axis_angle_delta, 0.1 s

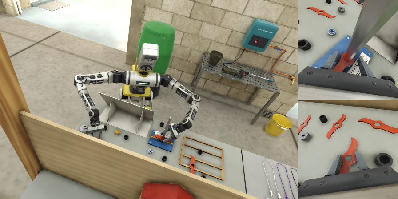R 554 -333 16, 71 18 -68, 25 -97 0, 41. L 527 151 51, 8 -73 -68, -99 -11 0, 60. Base. Camera 1328 -256 1169, -72 20 -66, 11 98 18

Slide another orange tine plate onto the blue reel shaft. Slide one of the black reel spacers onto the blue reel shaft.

right gripper: 3.1
left position: 0.0 0.4 0.2
base: 0.0 0.0 0.0
